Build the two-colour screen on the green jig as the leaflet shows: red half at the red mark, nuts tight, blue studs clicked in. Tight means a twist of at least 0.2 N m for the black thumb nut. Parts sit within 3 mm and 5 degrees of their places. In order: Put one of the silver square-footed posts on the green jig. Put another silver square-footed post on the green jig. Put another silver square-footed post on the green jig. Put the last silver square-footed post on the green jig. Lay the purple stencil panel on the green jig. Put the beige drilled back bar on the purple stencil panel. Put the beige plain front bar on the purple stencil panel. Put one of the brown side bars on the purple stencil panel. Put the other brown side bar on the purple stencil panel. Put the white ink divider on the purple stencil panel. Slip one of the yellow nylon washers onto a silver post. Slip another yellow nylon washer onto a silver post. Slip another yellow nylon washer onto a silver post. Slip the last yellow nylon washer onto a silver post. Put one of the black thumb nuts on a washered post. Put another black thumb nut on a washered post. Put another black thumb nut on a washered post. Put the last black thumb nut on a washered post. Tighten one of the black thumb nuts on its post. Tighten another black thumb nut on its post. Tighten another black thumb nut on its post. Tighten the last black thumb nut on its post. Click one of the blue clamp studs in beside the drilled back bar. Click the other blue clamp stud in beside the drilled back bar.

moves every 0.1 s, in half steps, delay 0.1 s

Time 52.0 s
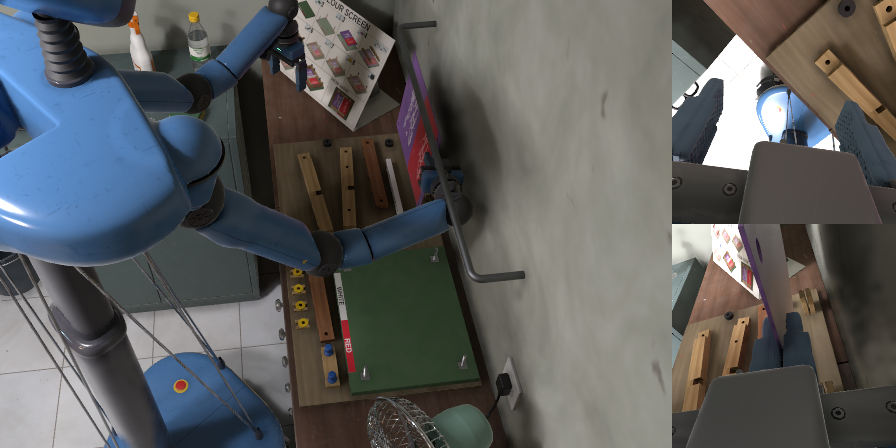C551 R558826565483526595598516513006e495812479 L468830640500600500572500431094e415795585

R451498472496500551500 L504508483489500487460
R452504471497500549500 L508516469477498474460
R454510468497502549500 L514524453466498461500
R457516464497504549500 L516528443458498453500
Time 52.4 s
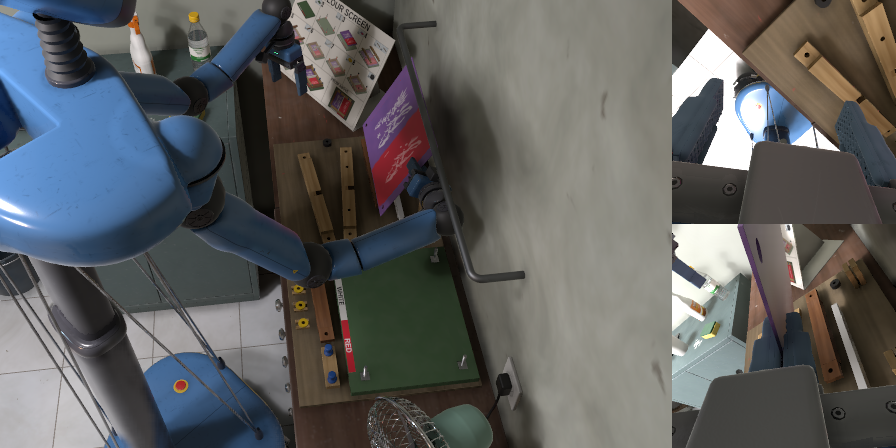C551 R547827559474522594585552511006e489817475 L470833635514598488572482432089e412798585

R458522463497506549500 L517528438453498449460
R459526461500506549500 L517524438453498449463
R462528461500508549500 L516522440454496448500
R465530460498508550500 L516520440454496448500
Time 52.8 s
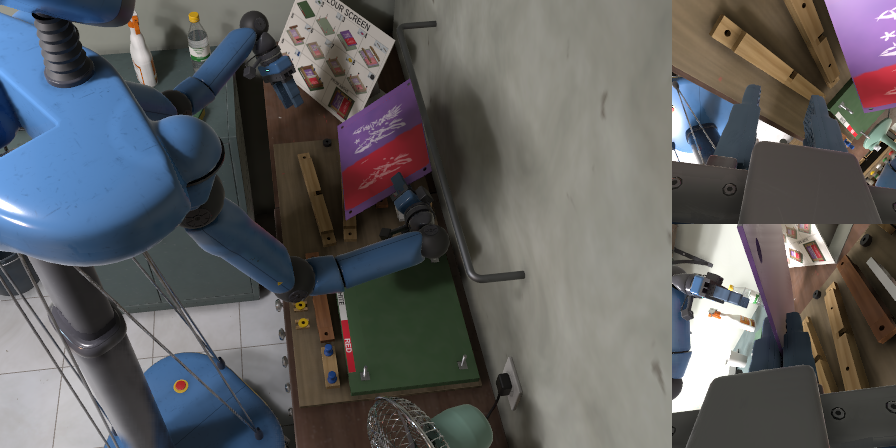C551 R538832550472514595560580506006e480823470 L473839622547577458557437448031e401807583

R463530459498506550500 L515520442452498446500
R463530459498506548500 L513518443451498448500
R462530461498506548500 L511516447453498449500
R465528463499506546500 L509516450456496451500
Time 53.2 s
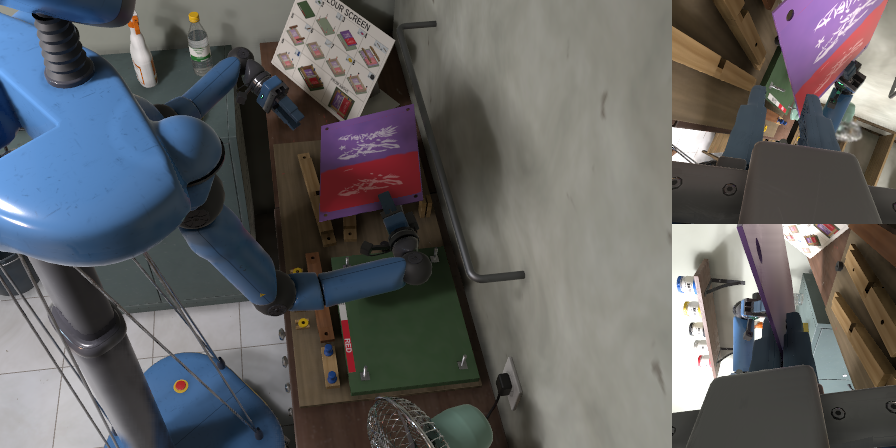C551 R530839541474506596526597501006e470828465 L477843609571534438526406478030e393814579

R472522470499506536500 L506514460465496460500
R480516476500504527500 L504510471474498471500
R489508487501502516500 L503502485487500484500
L502502494496500495500
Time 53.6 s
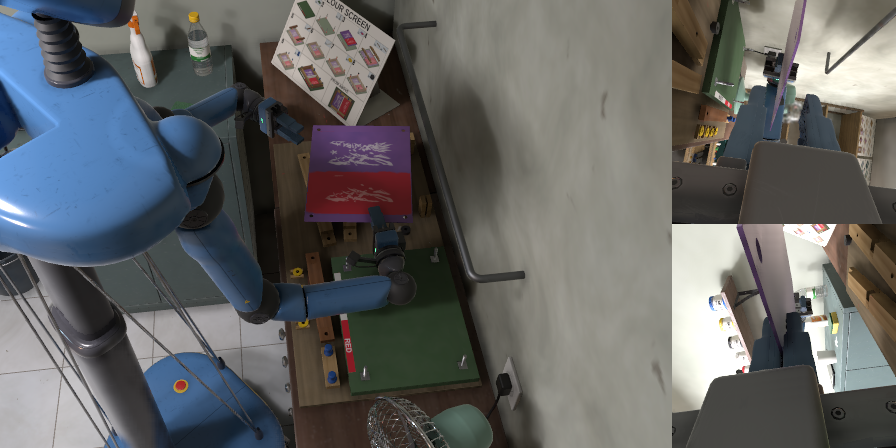C551 R525844535477500597500600500006e461831461 L478846602577499436500400502030e393815577

hold
hold
L518496481
L538492463500500503500
